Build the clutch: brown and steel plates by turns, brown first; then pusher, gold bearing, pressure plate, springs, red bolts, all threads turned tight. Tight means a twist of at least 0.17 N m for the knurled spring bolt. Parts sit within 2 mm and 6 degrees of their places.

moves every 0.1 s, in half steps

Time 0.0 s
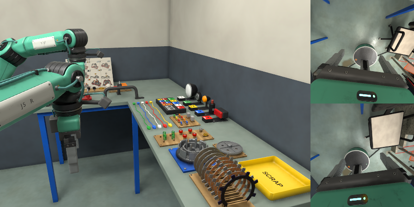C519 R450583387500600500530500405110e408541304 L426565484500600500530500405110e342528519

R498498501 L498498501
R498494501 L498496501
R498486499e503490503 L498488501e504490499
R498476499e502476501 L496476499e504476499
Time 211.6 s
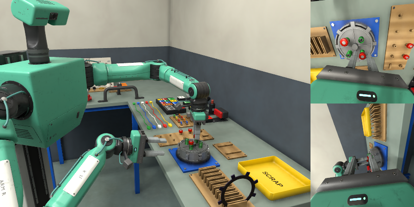C519 R511608448595517527484599496040e417630356 L550620492500600500488500599031e505559574

L498498499500398500500
L496498499500396500500
L496500501500396500500
L498498501500396500500
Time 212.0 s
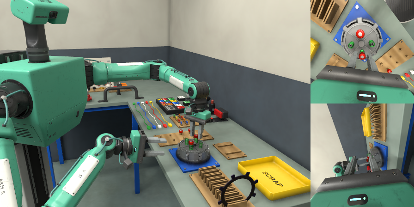C519 R511608448595517527484599496040e417629356 L549620492501600500421501561031e505559574

L498498501500398500500
L498498501500398500500e503496495
L498498499500396500500
L498496499500398500500
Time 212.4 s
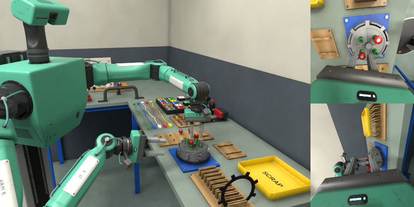C519 R511608448595517527484599496040e417629356 L549620492501600500400501497031e505559574

L498496501500398500500
L498498501500396500500e503498495
Re498496501 L498500501501396502500
L498498499500398500500
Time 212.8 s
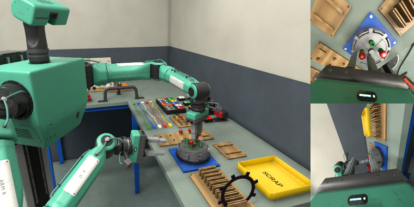C519 R511608448595517527484599496040e417629356 L550620492500600500432500427031e505559574

L498498499500398500500
L498500501500396500500
L498498501500396500500
L498498499500398500500
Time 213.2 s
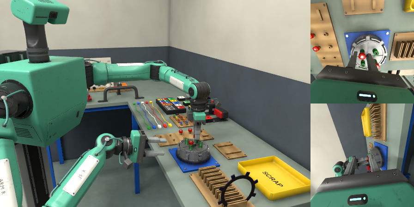C519 R511608448595517527484599496040e417629356 L550620492500600500514500401031e505560574

L498496499500398500500e501500498
Re500498500 L498496499500396500500
L498496501500396500500
L498498501500400500500
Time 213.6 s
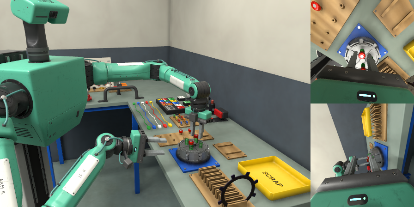C519 R511608448595517527484599496040e417629356 L550620492500600500580500440031e505559574

L496502501500420500500
L498498501500444500500
L498496499500468500500
hold
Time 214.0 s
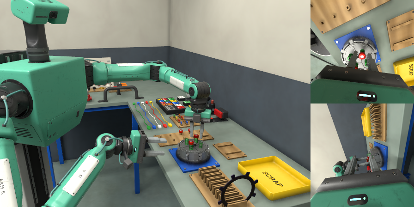C519 R511608448595517527484599496040e416629356 L550620492500600500596500473031e505560574

hold
L498498501
L498498501500502500484
hold
hold
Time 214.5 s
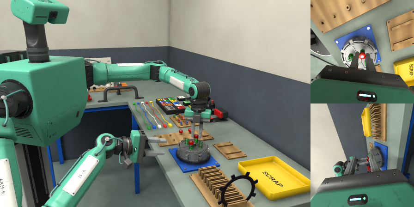C519 R511608448595517527484599496040e417629356 L550620492500600500596500472021e505560574

hold
L498498501499512498500
L498498501499532498493
L498498501500558500504
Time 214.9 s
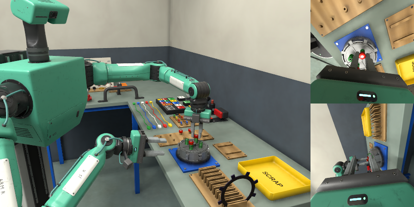C519 R511608448595517527484599496040e417629356 L549620492500600500592500461021e505561574

L498498501500584500500e503496495
L498498501500598500500
L498498501500602500500
L498498501499604498500e501496498
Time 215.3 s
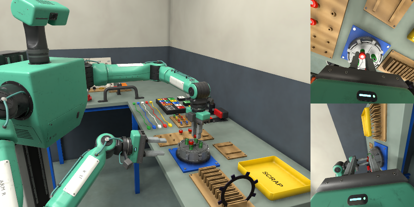C519 R511608448595517527484599496040e417630356 L549620492500600500545500411021e505560574

Re496494499 L498498499499602498500
L498498499500602500500
L499498498500602500500
L499498498500604500500
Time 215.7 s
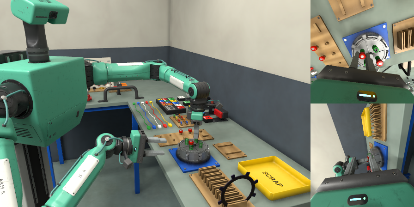C519 R511608448595517527484599496040e417629356 L549620492500600500469500405021e505559574

L499498498500604500500
L499498498499602498500e501500498
L498498499499602498500
L498498499500604500500
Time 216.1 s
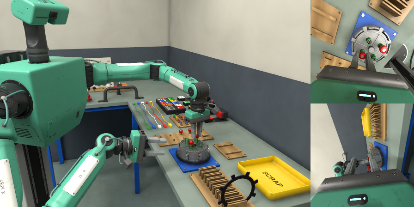C519 R511608448595517527484599496040e417629356 L550620492500600500411500455021e505560574

L498498499500604500500e501496498
L498498499500604500500
L497498497500604500500
L497498497498602501500e501500496
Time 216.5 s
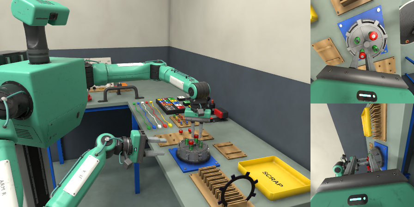C519 R511608448595517527484599496040e417630356 L550620492500600500405500533021e505559574

Re496494501 L497498497498602501500
L497498497500604500500e501498498
Re504504499 L498498499499602498500
L498498499499604498500
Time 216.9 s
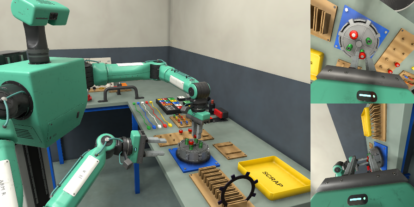C519 R511608448595517527484599496040e417629356 L550620492500600500456500590021e505558574

L498498499500604500500
L498498499500602500500
L496498499498602501500
L496498499498592501500e501498498
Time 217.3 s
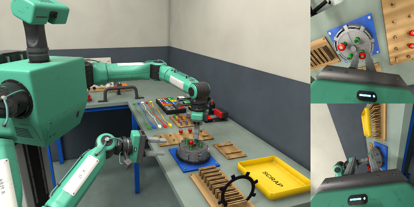C519 R511608448595517527484599496040e417629356 L550620492500600500523500597021e505559574

L496498499500570500500
L496498499500544500500
L496498499500520500500
hold
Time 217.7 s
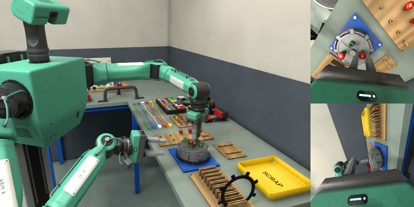C519 R511608448595517527484599496040e417629356 L550620492500600500565500576021e505559574

hold
L496498499500476500510
L496498499500452500500
L498498501500426500500
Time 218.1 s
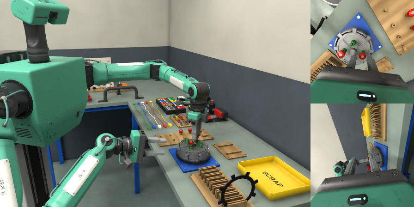C519 R511608448595517527484599496040e417629356 L549620492500600500550500586031e505559574

L500498500500406500500e501498498
L498498501500398500500
L498498499500398500500
L498498501500398500500
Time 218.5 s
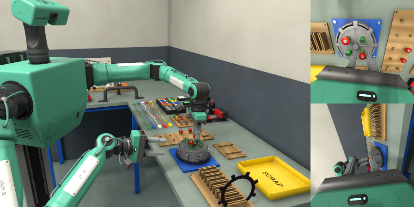C519 R511608448595517527484599496040e417630356 L549620492500600500478500598031e505559574

L498498501500396500500e503496495
Re496494501 L498498501500396500500
L498496499500398500500
L498498499500398500500
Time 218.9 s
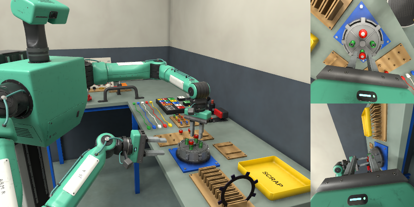C519 R511608448595517527484599496040e417629356 L550620492501600499415501553031e505558574

L498500501501396502500
L498498501501398502500
L498498501502398499500
L498498499502398499500e503498495
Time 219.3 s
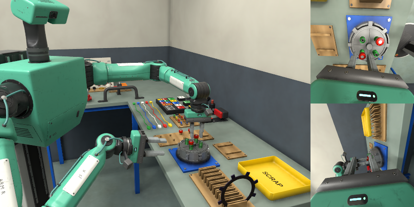C519 R511608448595517527484599496040e417629356 L550620492500600500403500477031e505560574

Re502500499 L498498499500398500500
L498496499500396500500
L498496501500396500500
L496500501500396500500
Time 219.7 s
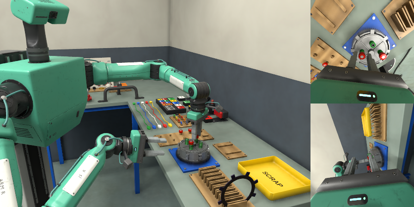C519 R511608448595517527484599496040e417629356 L549620492500600500447501415031e505559574

L498498501500396500500
L498498501500398500500
L498498501500398500500e501500498
L498498499500398500500
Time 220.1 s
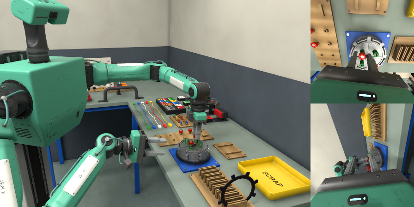C519 R511608448595517527484599496040e417629356 L550620492500600500523500403031e505560574

L498498499500396500500
L498498499500396500500
L498498501500400500500e499500498
Re496494499 L498498501500420500500
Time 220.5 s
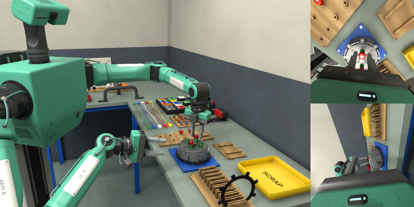C519 R512608448595517527484599496040e416629356 L550620492500600500585500447031e505561574

L496498501500442500500e501498498
L496500501500468500500
L499494498
hold
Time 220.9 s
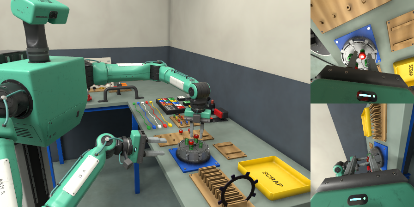C519 R511608448595517527484599496040e417629356 L550620492500600500596500473031e505560574

hold
L498498501500502500484
hold
hold
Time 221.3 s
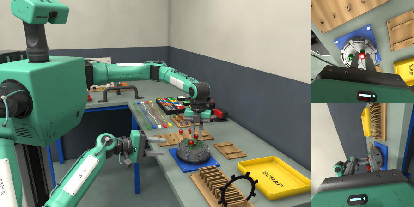C519 R511608448595517527484599496040e417629356 L550620492500600500596500472021e505560574

hold
L498498501500502500500
L498498501500520500493
L498498499500546500504
L498498499500572500500
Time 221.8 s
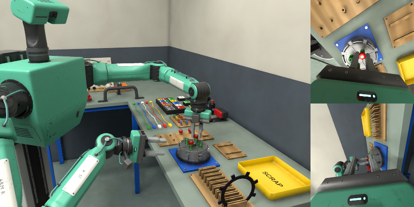C519 R511608448595517527484599496040e417629356 L550620492500600500592500461021e505560574

L498498501499592498500e503496495
L498498501499600498500
L498498501500602500500
L498498499500604500500
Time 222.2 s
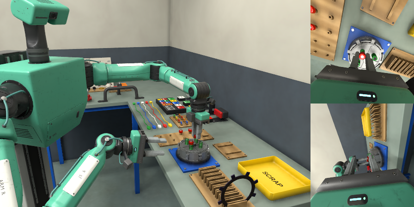C519 R511608448595517527484599496040e417629356 L549620492500600500537500407021e505560574

L498498499499604498500e503494495
L498498499499604498500
L498498499500604500500
L498498499500604500500
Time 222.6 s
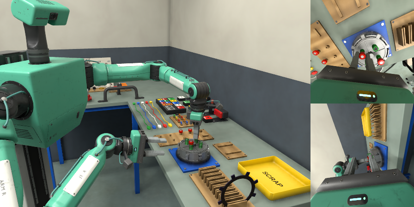C519 R511608448595517527484599496040e417630356 L549620492500600500460500409021e505560574

L498498499500604500500e501498496
Re496494499 L498498499500604500500
L498498499500604500500e501496498
L498498499500604500500
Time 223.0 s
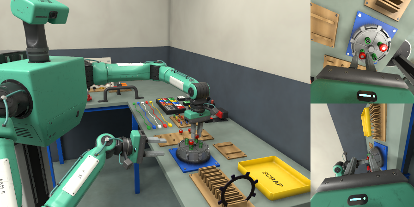C519 R511609448595517527484599496040e417629356 L549620492500600500407500464021e505560574

L498498499500604500500
L498498499500604500500e501498498
Re498496501 L498498499498604501500
L498498499498604501500
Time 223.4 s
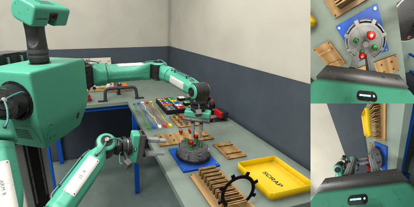C519 R511608448595517527484599496040e417630356 L550620492500600500409500541021e505559574

L498498499499604498500
L498498499499604498500
L498498499500604500500
L498498499498602501500e501498498
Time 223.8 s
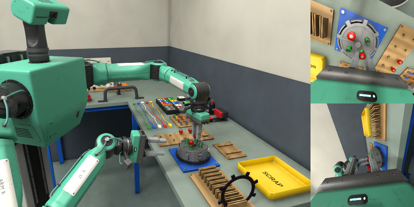C519 R511608448595517527484599496040e417629356 L550620492500600500465500594021e505559574

L498498499498604499500
L498498499499604498500
L498496499500600500500
L498496499500582500500e501496498
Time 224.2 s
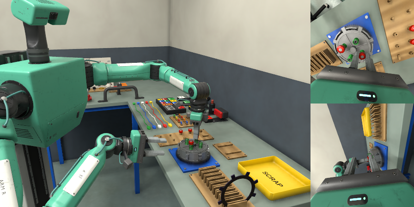C519 R511608448595517527484599496040e417629356 L550620492500600500532500595021e505560574

Re498496501 L498496499500560500500
L498496499500532500500
hold
hold
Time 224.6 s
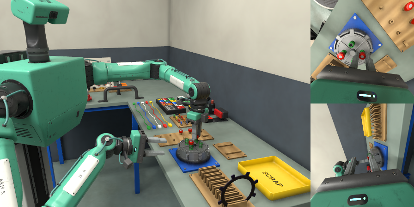C519 R511608448595517527484599496040e417629356 L550620492500600500564500577021e505558574

L498498499500502500500
hold
hold
L498498499498500501510
hold
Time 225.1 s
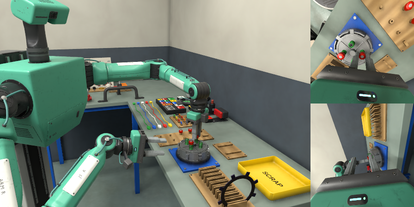C519 R511608448595517527484599496040e417629356 L550620492500600500564500577021e505558574

hold
hold
L498494501
L498482501
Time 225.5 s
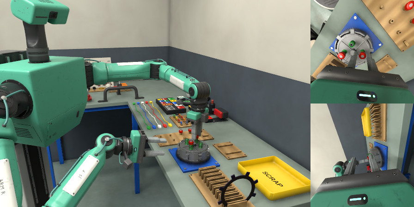C519 R511608448595517527484599496040e417629356 L550620492500600499564501577031e505558574

L497468503501498498505
L494458514501480498500
L490458530500456500500
L485476550500428500500
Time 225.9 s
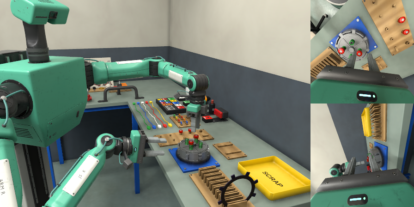C519 R511608448595517527484599496040e417629356 L548612497501600500544500590036e503555577

L480494564500410500500
L478504572500402500500
L480506572500400500500e467500553
L480506570500398500500e466500551
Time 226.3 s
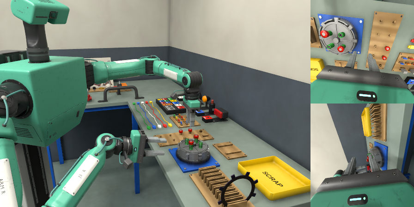C519 R511608448595517527484599496040e417629356 L545613511501600500480500598036e496556591

L479506568500398500500e462500550
L479514566500400500500
L479522566501400502500
L482530561501400502500
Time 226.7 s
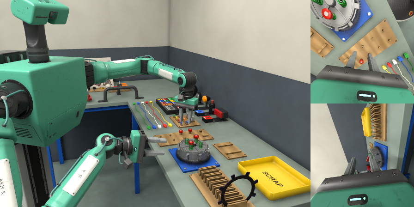C519 R511608448595517527484599496040e417629356 L541617528500600500412500548036e487557602

L482538557500400500500
L485542550502398499500e471510529
L485544544502404499500e477508521
L489534534500422500500e480506518
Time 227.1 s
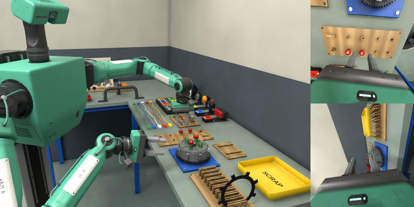C519 R511608448595517527484599496040e417629356 L538626538501600501401501483036e480560609

L490524524500444500500
L495512512500470500500
hold
hold
L498496499500500500500
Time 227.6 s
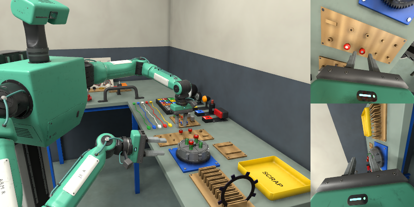C519 R511608448595517527484599496040e417629356 L537630541500600500409500458036e478560611

hold
hold
L498514499
L499528498
L499532498
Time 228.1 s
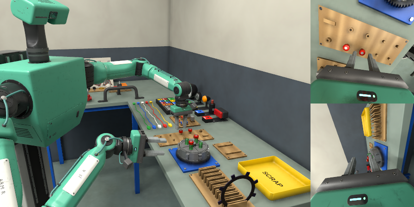C519 R511608448595517527484599496040e417629356 L537633541500600500409500458036e478561611

L498530499
L498516499
hold
hold
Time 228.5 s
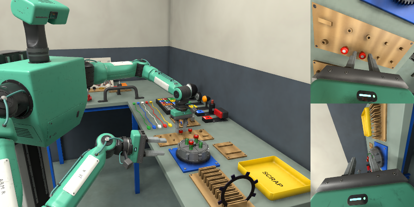C519 R511608448595517527484599496040e417629356 L537637541500600500409500458036e479563611

L498498499500500500479
hold
hold
hold
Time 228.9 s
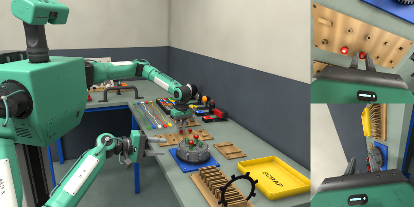C519 R511608448595517527484599496040e417629356 L537637541500600500409500458021e479563611

L498498499502500499493
L498498499502500499504
hold
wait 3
L498474499
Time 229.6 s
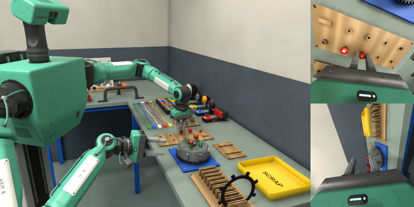C519 R511608448595517527484599496040e417629356 L537637541500600501409501458021e479563610

L498450499499496498500
L498426499499478498500
L496410495500456500500
L502410479500430500500e516472489
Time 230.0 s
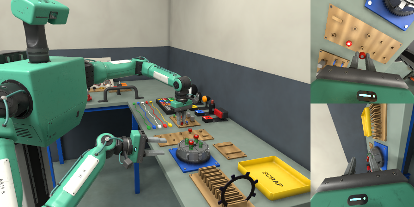C519 R511608448595517527484599496040e417629356 L537622541501600501418501443021e477559612

L509422458498410501500e530474473
L517450433498402501500e548484456
L522480413500400500500e563494437
L523496404500400500500e564498431
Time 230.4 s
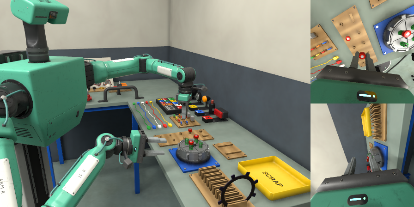C519 R511608448595517527484599496040e416629356 L541611527500600500476500403021e487555603

L523498404500400500500e561502427
L523498404500398500500e556502424
L521498405499400498500e553502421
L523498404499398498500e548500418
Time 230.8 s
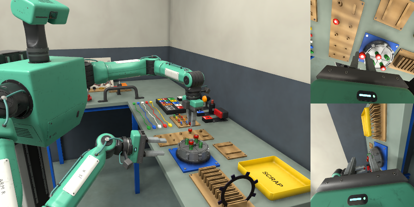C519 R511608448595517527484599496040e417629356 L546612509500600501542501409021e499555586

L523496404499398498500e545500415
L524498406499400498500e539500415
L521502411499404498500e534500414
L514516438499420498500e523512440
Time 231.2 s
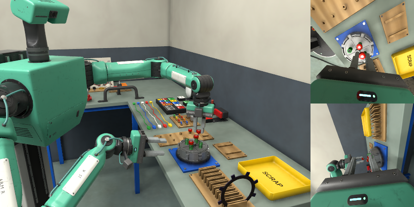C519 R511608448595517527484599496040e416629356 L552612485500600501596500472021e508555567

L506528469499442498500e510516470
L500520492498470501500
L498506499
hold
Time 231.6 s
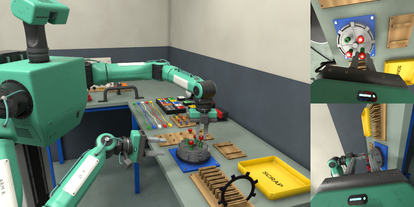C519 R511608448595517527484599496040e417629356 L553616481500600500600500499021e509557563

hold
hold
L498500501
L498504501
L498506501
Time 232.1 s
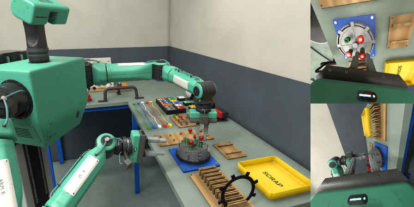C519 R511608448595517527484599496040e417629356 L553617481500600500600500499021e509557563

L496506501
L496506501
L498508501
L498508501
